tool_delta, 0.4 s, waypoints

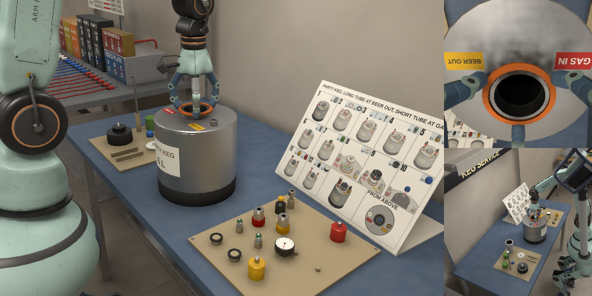R -66 329 927, 0 100 1, -11 -1 99, 82, tips 0 -47 146, 43 25 147, -43 25 147. Base. Camera 556, 0 43 90, 100 -1 0

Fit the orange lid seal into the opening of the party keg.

R500500505501501500486t500511499i488493498m512493498 B500500500
